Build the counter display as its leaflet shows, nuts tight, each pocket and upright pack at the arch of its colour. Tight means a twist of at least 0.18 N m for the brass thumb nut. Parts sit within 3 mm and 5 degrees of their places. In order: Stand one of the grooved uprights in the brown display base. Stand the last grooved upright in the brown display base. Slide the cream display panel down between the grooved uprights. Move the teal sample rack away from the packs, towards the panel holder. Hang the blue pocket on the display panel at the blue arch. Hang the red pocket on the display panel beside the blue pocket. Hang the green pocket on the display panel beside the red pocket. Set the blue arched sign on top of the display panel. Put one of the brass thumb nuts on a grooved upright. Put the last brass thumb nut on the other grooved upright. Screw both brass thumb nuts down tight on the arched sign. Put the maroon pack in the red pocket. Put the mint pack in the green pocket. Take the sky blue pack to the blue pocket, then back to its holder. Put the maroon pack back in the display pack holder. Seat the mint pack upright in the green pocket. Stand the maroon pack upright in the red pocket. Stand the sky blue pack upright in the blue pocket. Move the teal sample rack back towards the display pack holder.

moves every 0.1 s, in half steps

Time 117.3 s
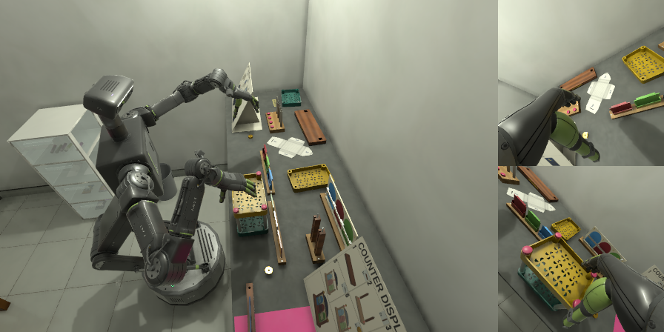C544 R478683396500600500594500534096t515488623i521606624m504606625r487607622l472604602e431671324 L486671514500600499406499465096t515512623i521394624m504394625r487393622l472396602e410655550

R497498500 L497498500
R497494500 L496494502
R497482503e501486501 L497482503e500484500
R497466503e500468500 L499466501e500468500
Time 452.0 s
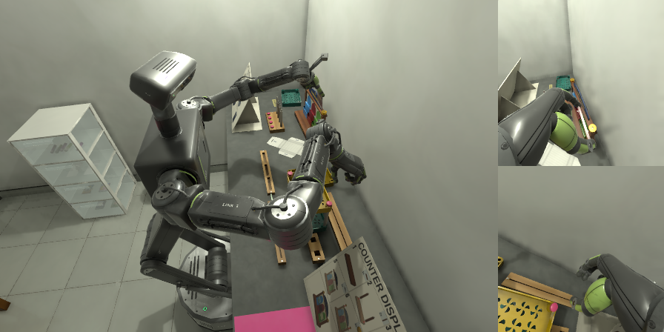C544 R572664392499600499600501492039t515520624i523574625m507574625r490540566l479539559e515617322 L575651525557582507510501400047t515496624i515413625m506455564r490458557l478458552e485642522

B514520500
B510515500
B506509500
hold
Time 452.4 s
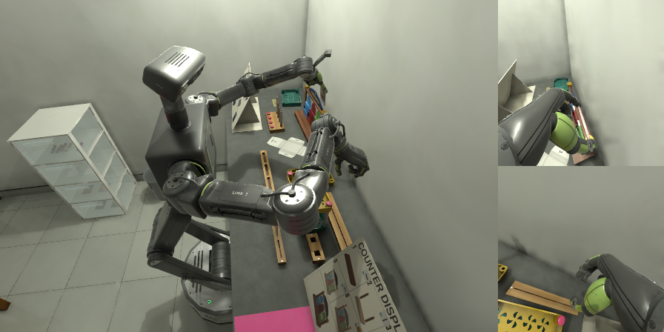C544 R576664399499600499600501492039t515520624i523574625m507574625r490540566l479539559e519617330 L579651532557582507510501400047t515496624i515413625m506455564r490458557l478458552e489642529

Lt501492500
hold
hold
hold
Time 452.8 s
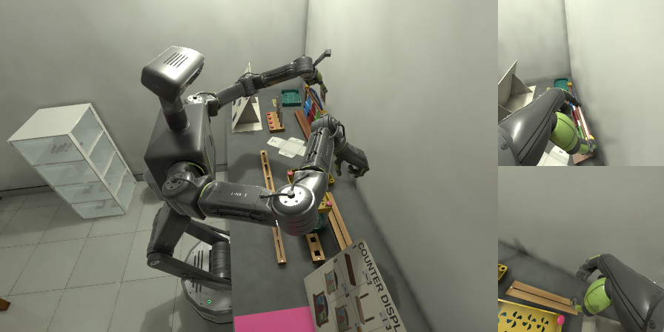C544 R576664398499600500600501492039t515520624i523574625m507574625r490540566l479539559e519617330 L579651531558582507510501400047t515496624i515413625m506455564r490458557l478458552e489642529

hold
hold
hold
hold
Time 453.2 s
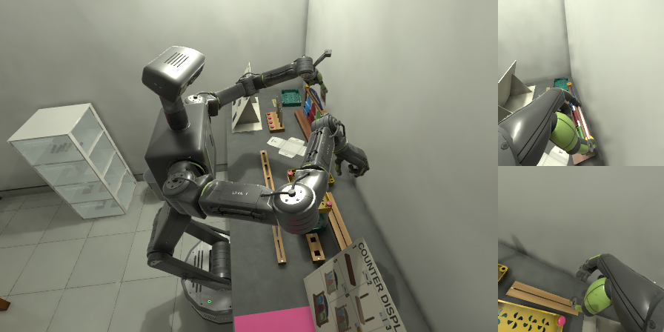C544 R576664399499600499600501492039t515520624i523574625m507574625r490540566l479539559e519617330 L579651532557582507510501400047t515496624i515413625m506455564r490458557l478458552e489642529

hold
R489498509501498496500 L489506506
R479500525501494490500 L479516516500500497500
R464500543502488483500 L464532532500500494500
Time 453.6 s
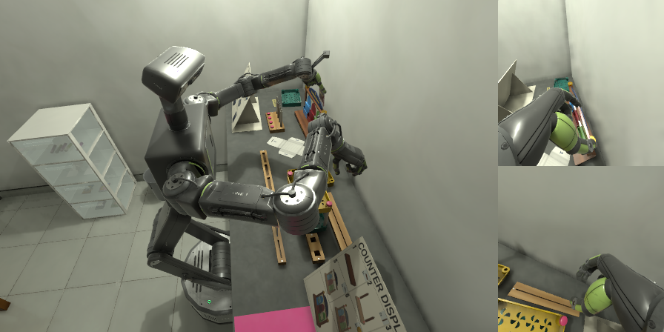C544 R574664401503600500600497494039t515520624i523574625m507574625r490540566l479539559e519618331 L577653533558581507510501400047t515496624i515413625m506455564r490458557l478458552e486644531

R452500559504484479500 L449544545500500494500
R444500571504482476500 L442552552500498494500
R441500574504480473500e512500534 L443558554500498494500
R441502574505480472500e512496539 L455564553500500494500
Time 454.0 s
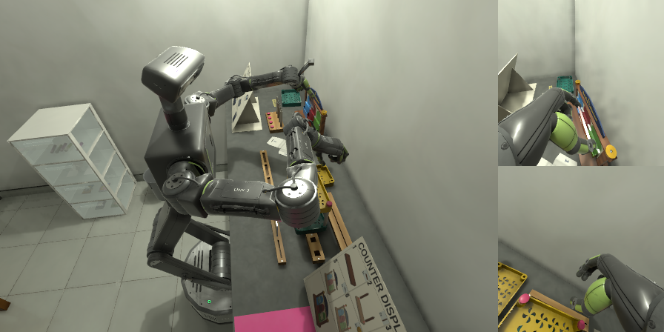C544 R562664418523597504597476510039t515520624i523574625m507574625r490540566l479539559e522617338 L565666546562578507511501401047t515496624i515413625m506455564r490458557l478458552e466649542

R442502572505480472500 L473566552500500494500
R442502575505480472500 L497572550501500496500
R444502574504480473500 L517574549501498496500e493516499
R447502568505480474500 L525572546501498496500e506516494
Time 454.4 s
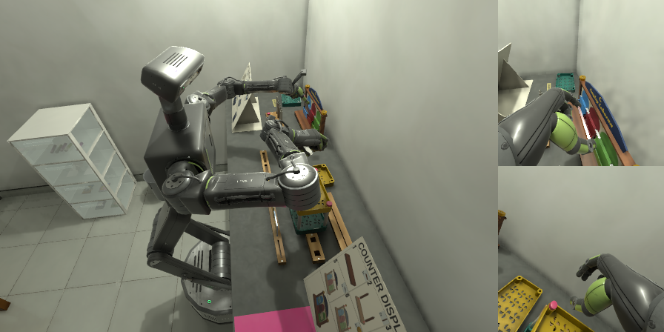C544 R552665434540591511588458521039t515520624i523574625m507574625r490540566l479539559e524619348 L565681556564576508511501401047t515496624i515413625m506455564r490458557l478458552e462651543

R449502562505482477500 L524566542501500496500
R460500545504486482500 L516548529
R474500528503492489500 L509530517
R488500510501496496500 L503512506
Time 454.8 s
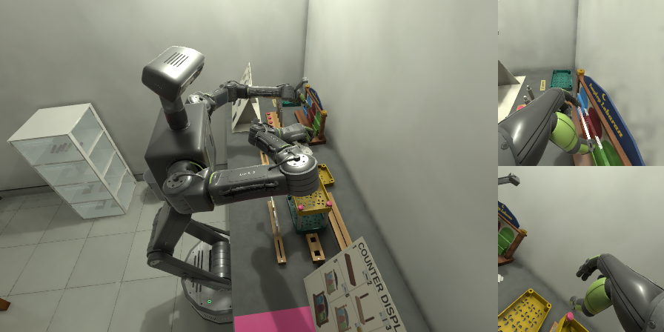C544 R544665445551584518579446529039t515520624i523574625m507574625r490540566l479539559e526621358 L569693564566575508511501401047t515496624i515413625m506455564r490458557l478458552e464655541

Re499494507
L500496497
hold
L499496499499500499500
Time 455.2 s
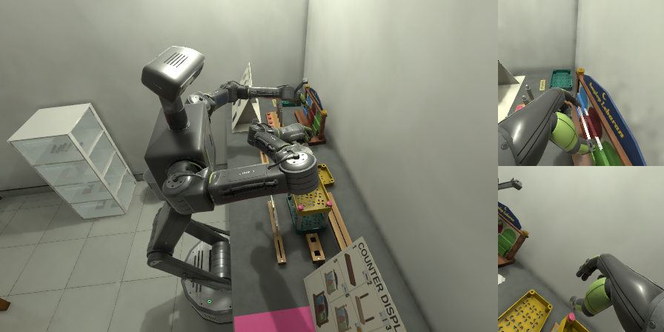C544 R544665445551584519579446529039t515520624i523574625m507574625r490540566l479539559e525620359 L569693564566575508511501401047t515496624i515413625m506455564r490458557l478458552e464655541

L499498507494500497500
L500498517489500497500
L503500520486500498500
L505502515487500496500
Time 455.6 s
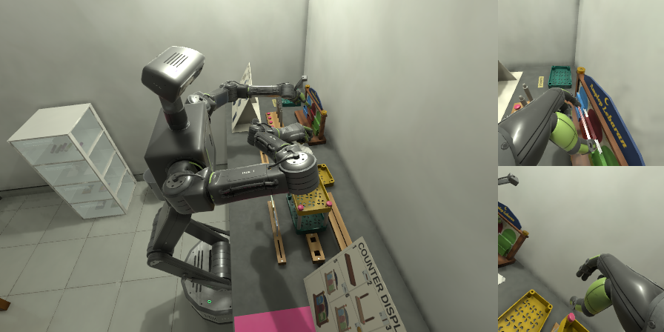C544 R544665445551584519579446529039t515520624i523574625m507574625r490540566l479539559e525620359 L570694567567574502511494401047t515496624i515413625m506455564r490458557l478458552e464655541

L506504508491500497500
L504504501
L501504499
L499506499503500500500
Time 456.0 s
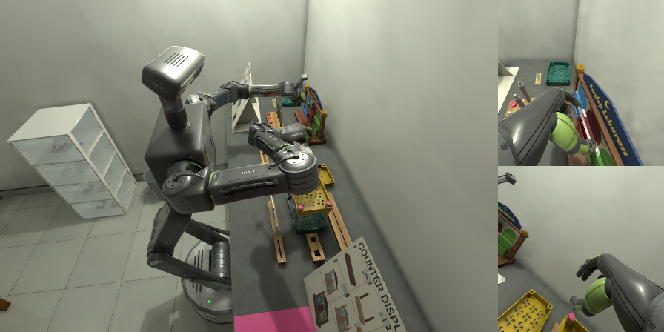C544 R544665445551584519579446529039t515520624i523574625m507574625r490540566l479539559e525620358 L571695568568574500511489401047t515496624i515413625m506455564r490458557l478458552e465655541

L497506500
L497506500504500501500
L498506496507498501500
L500508489507498501500
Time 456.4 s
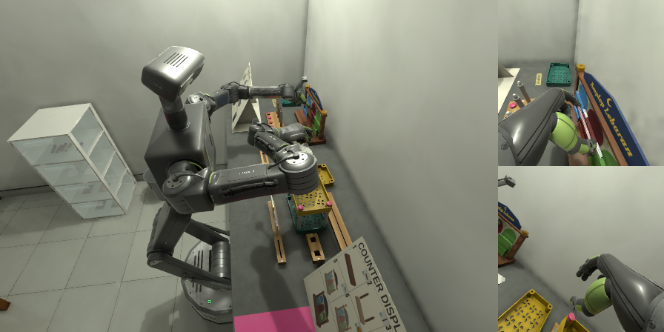C544 R544665445551584519579446529039t515520624i523574625m507574625r490540566l479539559e525620358 L571697569567574502511493401047t516496624i515413625m506455564r490458557l478458552e465656540

L501506487507498501500t498492500
R499498499 L500506492
L498506493
L498502496501500501500
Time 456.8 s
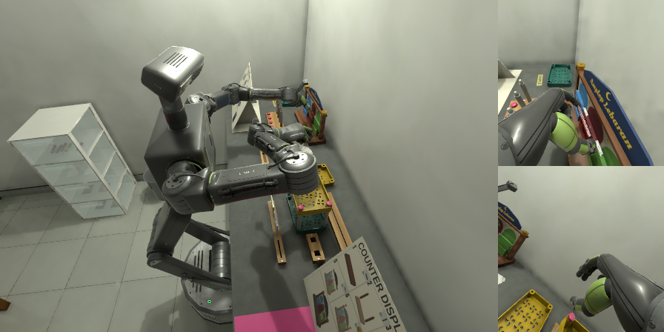C544 R544665445551584519579446529039t515520624i523574625m507574625r490540566l479539559e525620359 L571699567567574505512496401047t516496624i515412625m506455564r490458557l478458552e466657540

hold
hold
L503506494500500503500
L506512494499500507500
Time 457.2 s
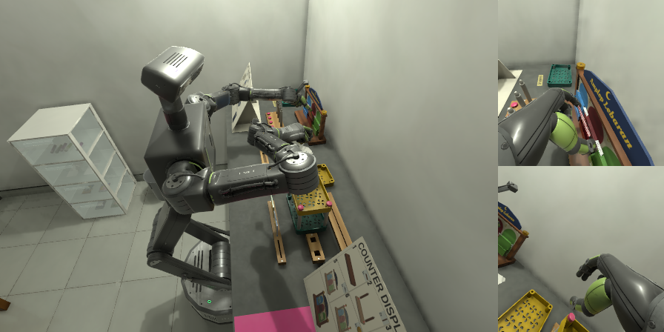C544 R544665445551584519579446529039t515520624i523574625m507574625r490540566l479539559e525620359 L571699567566575506513496401047t515496624i515412625m506455564r490458557l478458552e467658539

L510514496497502511500
L514512497498502517500
L516510498498500520500
L516508498498500520500
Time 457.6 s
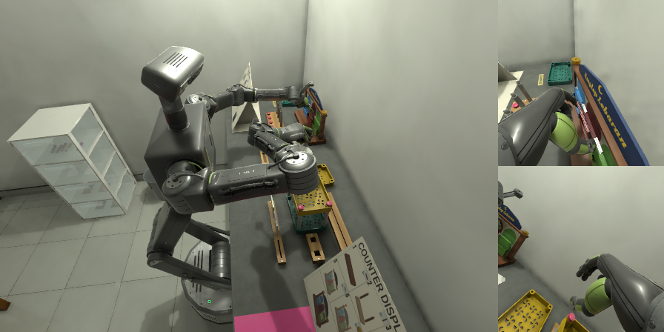C544 R544665445551584519579446529039t515520624i523574625m507574625r490540566l479539559e525620359 L574703567557582503512496401047t515496624i515412625m506455564r490458557l478458552e473658536

L514506500498500520500
L514504500498500520500
L511502500499500518500
L508502497500500514500
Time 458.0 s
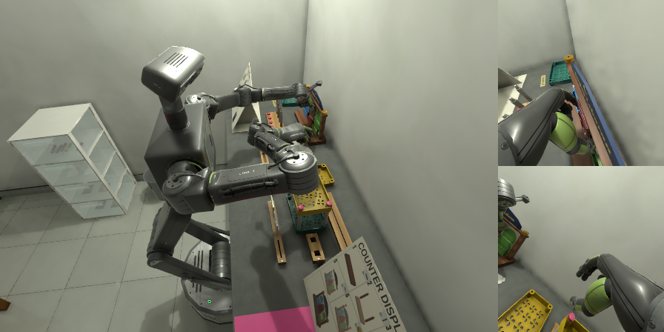C544 R544665445551584519579446529039t515520624i523574625m507574625r490540566l479539559e525620359 L577704568544590502513495401048t515497624i515412625m506455564r490458557l478458552e482657531

L506506497500500508500
L501508499
L497506497501500499500
hold
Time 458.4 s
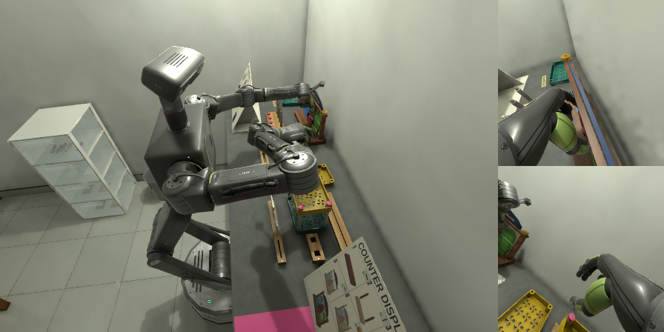C544 R544665445551584519579446529039t515520624i523574625m507574625r490540566l479539559e525620359 L577706568541591501513496401048t515497624i515412625m506455564r490458557l478458552e485657529

L494502497501500496500
L494500497500500494500
hold
L496500496501500496500
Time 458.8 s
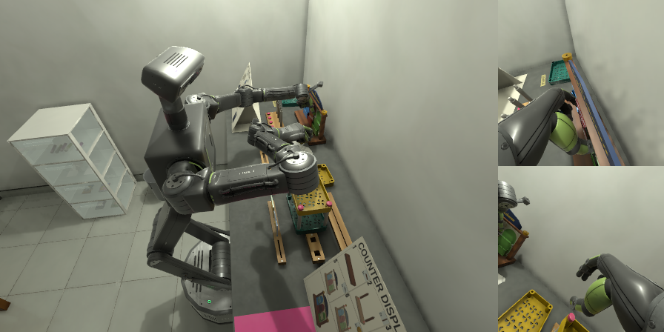C544 R544665445551584519579446529039t515520624i523574625m507574625r490540566l479539559e525620359 L577706568543590501513495401048t515497624i515412625m506455564r490458557l478458552e483657530

L496500496
hold
hold
Lt500495500i500504500
L497500497501500501500t500501500i500501500
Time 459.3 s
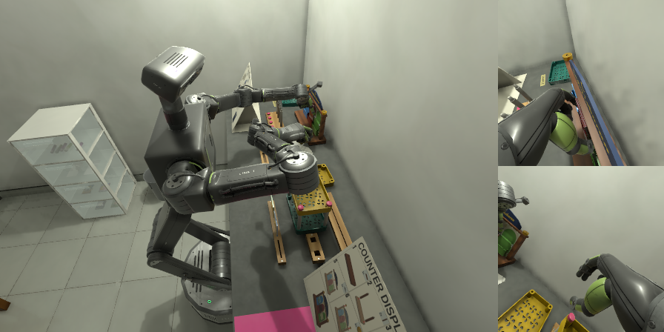C544 R544665445551584519579446529039t515520624i523574625m507574625r490540566l479539559e525620359 L576706568545589502513495401048t515497624i515412625m506455564r490458557l478458552e482658531

Lt500502500i500498500
L496496499500498500500t499504500i500496500
hold
L496490499t500502500
